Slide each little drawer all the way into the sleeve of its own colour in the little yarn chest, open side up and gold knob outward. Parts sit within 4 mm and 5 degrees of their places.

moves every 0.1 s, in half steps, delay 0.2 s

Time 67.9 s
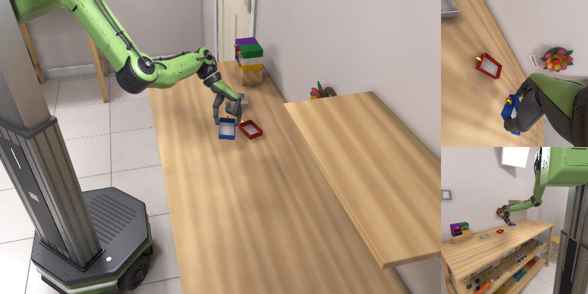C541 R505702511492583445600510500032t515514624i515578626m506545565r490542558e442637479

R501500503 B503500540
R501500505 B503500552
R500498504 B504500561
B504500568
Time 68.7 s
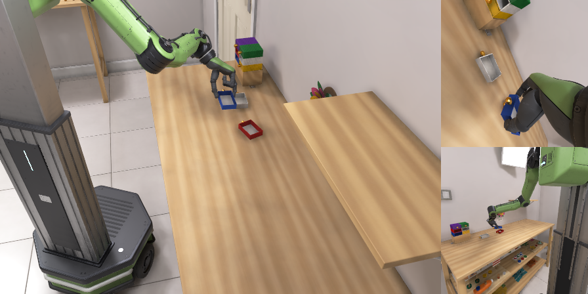C541 R502702563510583445594510532032t515514624i515578626m506545565r490542558e452637513

B505500570
B504500563
B503500554
R501500498 B503500541
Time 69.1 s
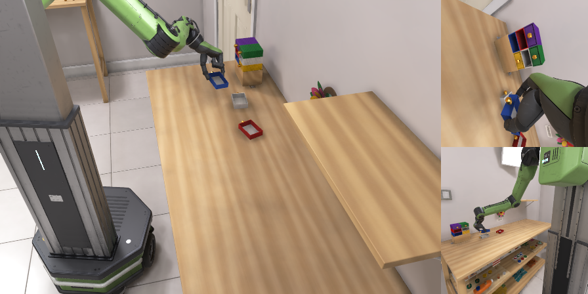C541 R492702592520583448586510549032t515514624i515578626m506545565r490542558e453637531

B502500529
R502500497 B501500515
R500500496
hold
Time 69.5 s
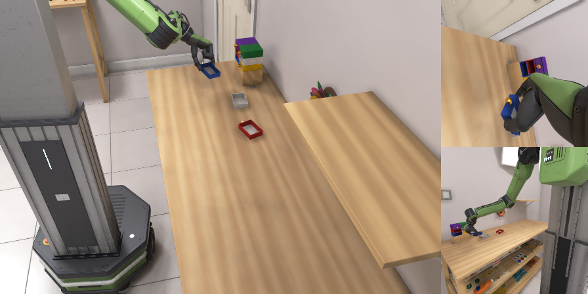C541 R484702609526583451580510559032t515514624i515578626m506545565r490542558e452637547

hold
R500500500500502500500
hold
hold
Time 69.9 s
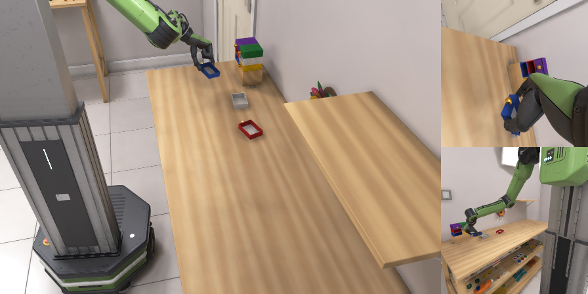C541 R484702608526583451580510559032t515514624i515578626m506545565r490542558e452637546

R507500511500486500500
R514502524500468500500
R519506534502452501500
R521510543503442499500
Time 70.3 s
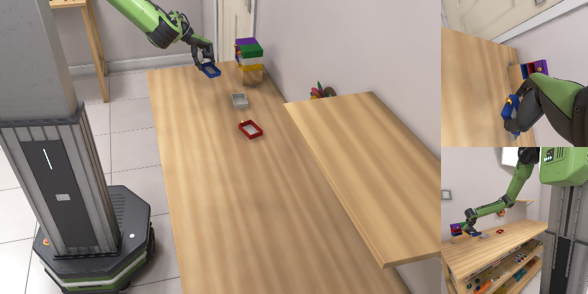C541 R486702611531583453574510567032t515514624i515578626m506545565r490542558e453636546

R521512547504436498500
R520514544505434496500
R519510539507434495500
R516506532508436493500
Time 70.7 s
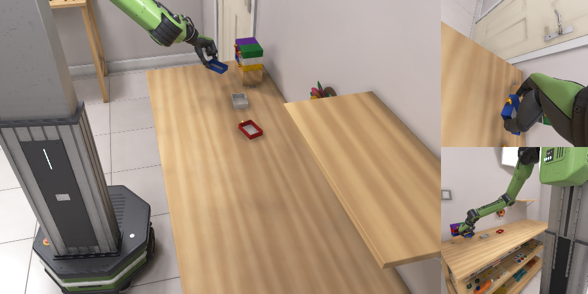C541 R491705621549583473537508592032t515514624i515578626m506545565r490542558e456633543

R511498525508438491500
R507494516506440490500
R507494508505450491500
R507498504504464493500
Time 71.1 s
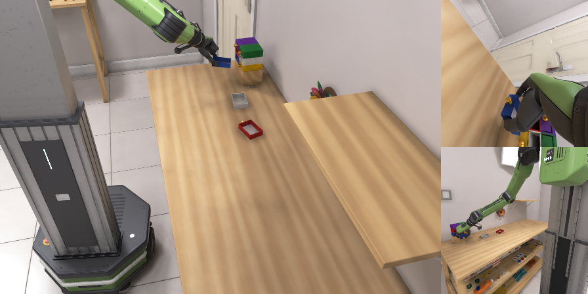C541 R494705628560580503492502600032t515514624i515578626m506545565r490542558e460628540

R502500504502482497500
hold
hold
R500500500500500500500
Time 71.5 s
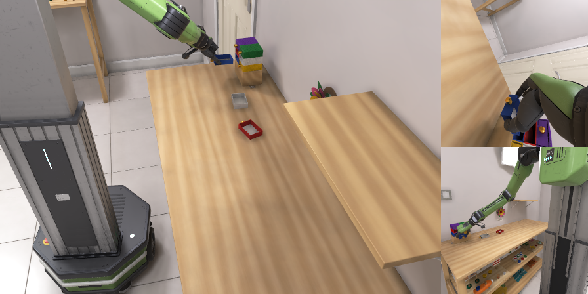C541 R495705629562577514476501597032t515514624i515578626m506545565r490542558e461626539

hold
R502500501
R514500504501500498500
R525502505502500497500
R525502505502500497500
R517502503
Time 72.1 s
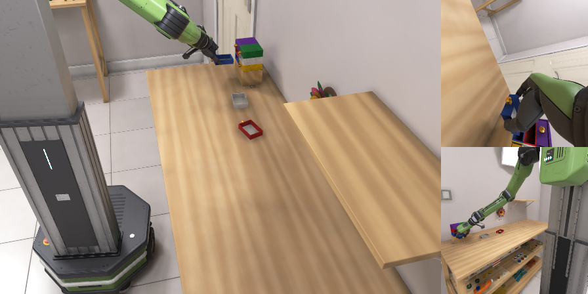C541 R497705629562577515476501597032t515514624i515578626m506545565r490542558e461626540

R512500503501500498500
R511500504501500498500
R513502505502500497500
R514502504
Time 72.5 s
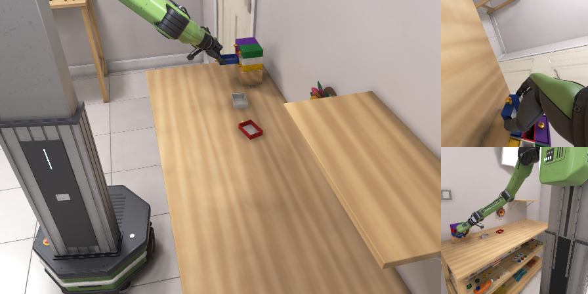C541 R501705630563576516476500597032t515514624i515578626m506545565r490542558e461627541

hold
hold
hold
R513500505500502496500
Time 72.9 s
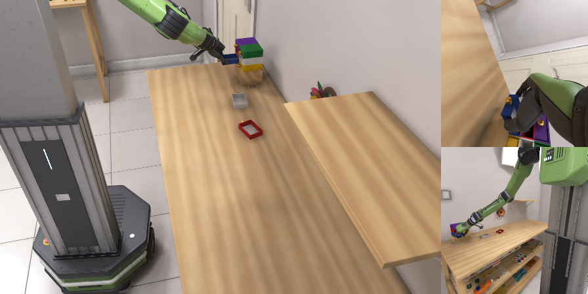C541 R503706630564575516476499597032t515514624i515578626m506545565r490542558e460627542

R525502508500502493500
R532504509500502493500
R530504508501502494500t499505500i501495499
R518502506t500502500i501498500
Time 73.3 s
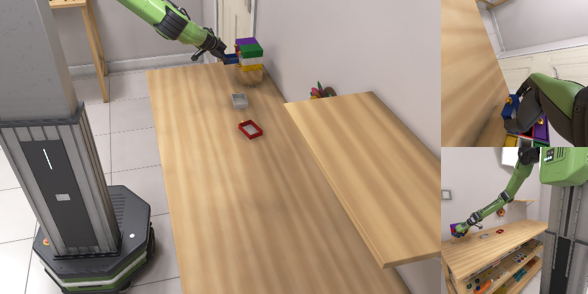C541 R507706631567573516477500597032t515514624i515578626m506545565r490542558e459629545

R506500501t500499500i500501500
Rt501498500i500502500
Rt500497500i499503500
Rt500496500i500504500
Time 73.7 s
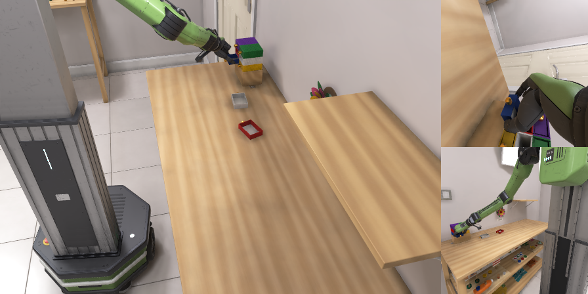C541 R510706632569571516478500597035t515513624i515580626m506545565r490542558e459630546

Ri500505500m500499504r500499504
Ri500503500m500499507r500499505
R496500500t500497500i500504500m500499507r500499505
R478500494496500502500t500494500i500506500m500500505r500499504
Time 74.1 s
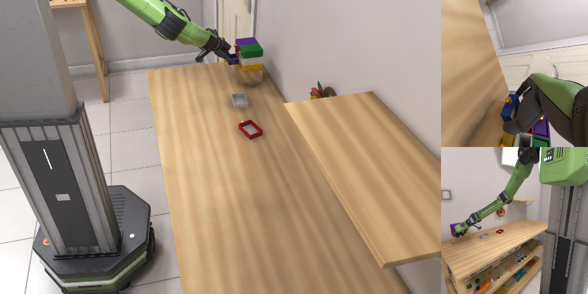C541 R510706632569571516478500597040t515509624i515585626m506544567r490541560e459630546

R458502492495500504500r500499503
R451502504
R452504518499498502500m500500501r500500501
R457502530
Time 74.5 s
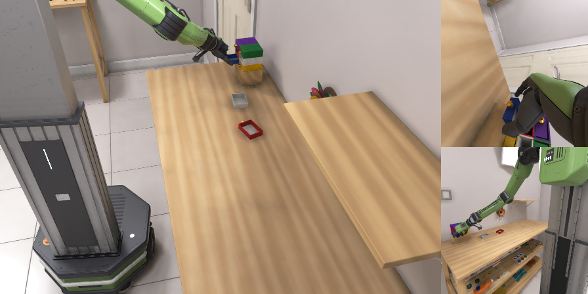C541 R506706631567572514478502597048t515504624i515590626m506544573r490540565e459629544

R465502535
R486502531501502498500
R508498526504502498500
R525496517505500496500
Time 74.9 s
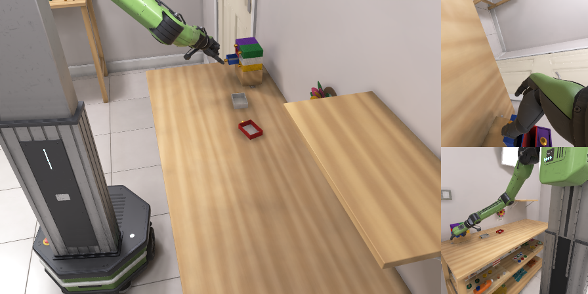C541 R496707638567573515477502597049t515503624i515591626m506544574r490540566e454635547

R534496513505500496500
R539496509503502495500
R539496509503502495500
R534498508505502496500
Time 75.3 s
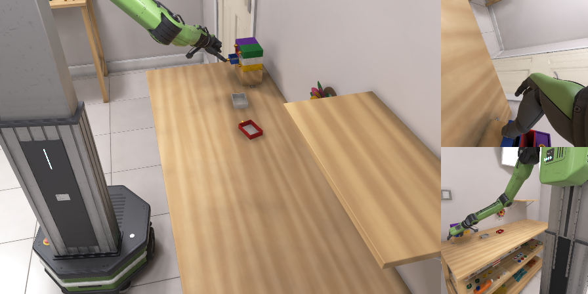C541 R502707641569570516478500598049t515503624i515591626m506544574r490540566e454635551

R525500508
R514500504501502498500
hold
R502498501
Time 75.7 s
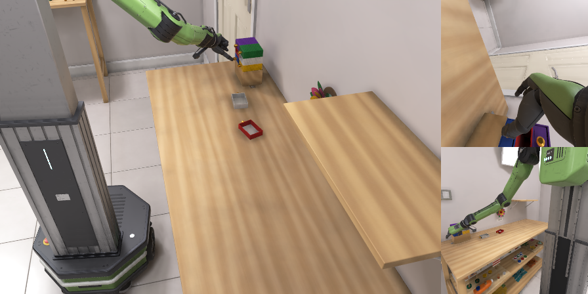C541 R509706643571568517479498598050t515502624i515591626m506544574r490540566e453635555

hold
hold
hold
R477498496498498503500t499501500
R458496489496500507500
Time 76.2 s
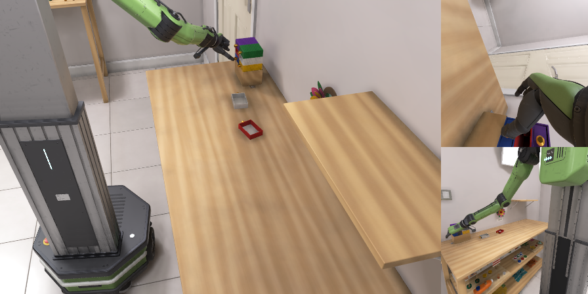C541 R509706643571568516480498598050t515502624i515591626m506544574r490540566e453635555

R461492484490516508500
R474486480485536510500
R479478472482548508500
R481470461480554507500
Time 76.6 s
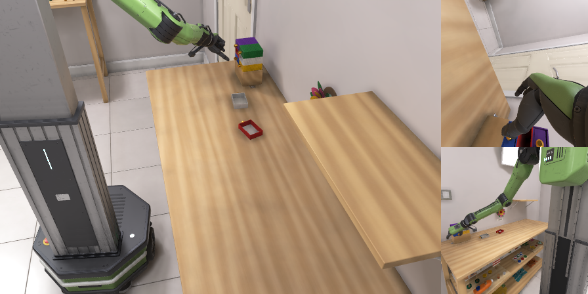C541 R502705640569572507487502599049t515503624i515591626m506544574r490540566e454635551

R482462448480558502500
R483454437481562501500
R488450428483564497500
R496450424485566494500
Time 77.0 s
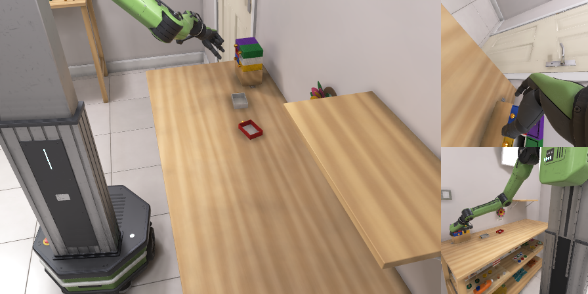C541 R498698630561573471527516595049t515503624i515591626m506544574r490540566e455634552

R512452419486566487500
R528454417488566484500
R547456416490566481500
R565458415492564474500
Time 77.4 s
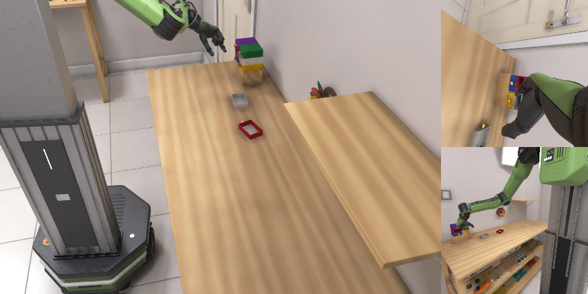C541 R498688612544566439568520570049t515503624i515591626m506544574r490540566e457631553

R575454414492560470500
R573452418494556471500
R559458430495546474500
R541468450495532481500
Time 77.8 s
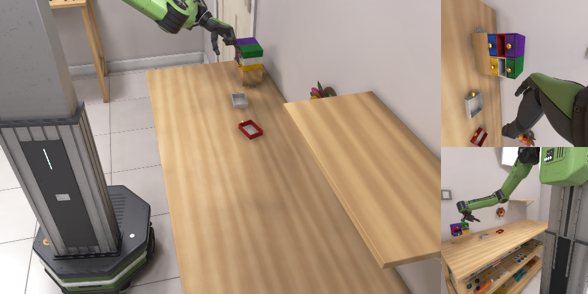C541 R510678594522556420595507531049t515503624i515591626m506544574r490540566e461626556

R521482473497516489500
R506492490
hold
hold
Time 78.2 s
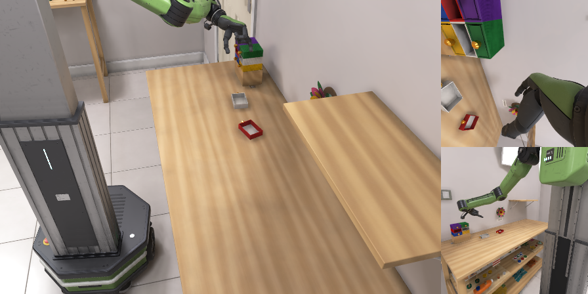C541 R517673585512552416599497511049t515503624i515591626m506544574r490540566e463623557

R501502498
hold
R500502500
R500502500
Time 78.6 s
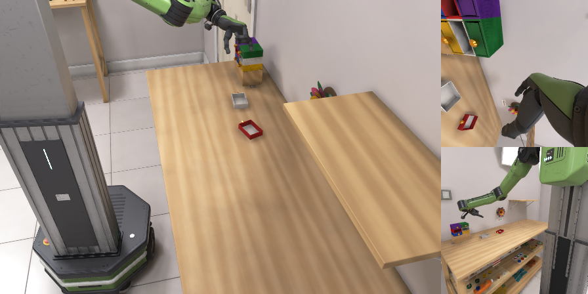C541 R517673585512552415599496512049t515503624i515591626m506544574r490540566e463623557

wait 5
R499502502
R499514502e500516500
R500532500e501534498
R500548500e500546500
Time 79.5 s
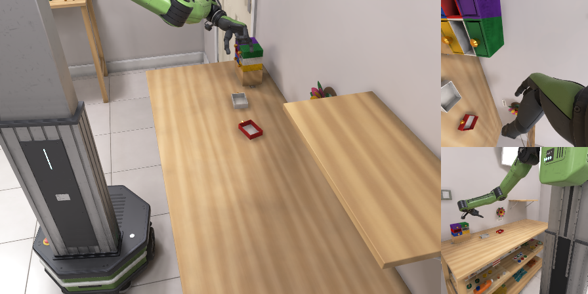C541 R518673585512552416599497512049t515503624i515591626m506544574r490540566e463623557

R500554500e498548499
R499556502e497550501
R499552502e498548499
R499546502e500544500
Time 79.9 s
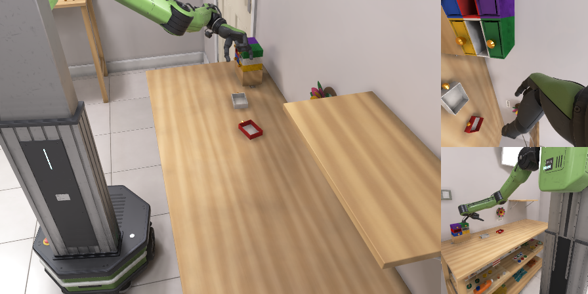C541 R517684584512552416599497512049t515503624i515591626m506544574r490540566e463635557

R499534502e503540499
R501520503e501524498
hold
hold
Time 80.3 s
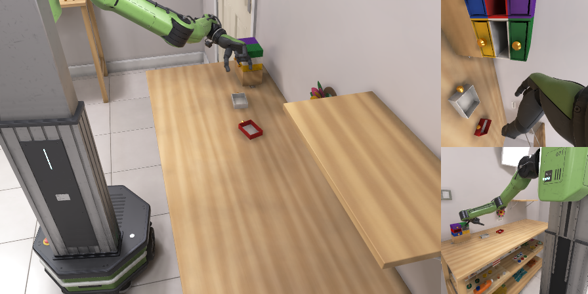C541 R517693585512552416599497512049t515503624i515591626m506544574r490540566e463643557

hold
R498500499
hold
R494512494503498495500
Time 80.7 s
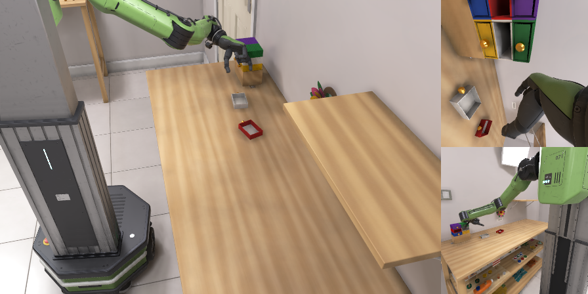C541 R517693585512552416599496512049t515503624i515591626m506544574r490540566e463643557

R484530484511494490500
R486554485517494491500
R498578496523496500500
R508580510521500508500
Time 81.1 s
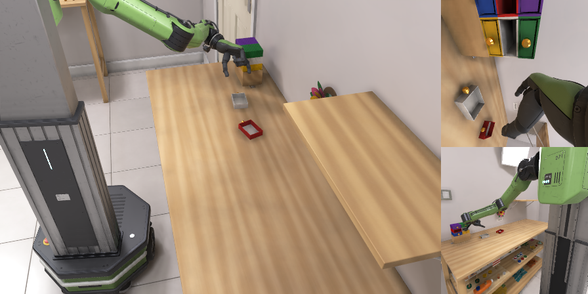C541 R516699583517557420598491515049t515503624i515591626m506544574r490540566e462645552

R511566518516502512500
R507538516508502510500
R503516506
hold
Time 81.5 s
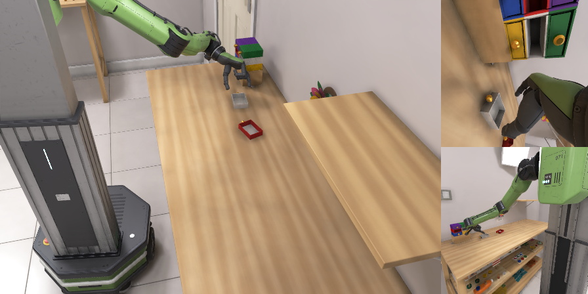C541 R517713585513567427599495513049t515503624i515591626m506544574r490540566e458650556

hold
R498502503502500501500
R497518512504498505500
R497534517508498510500
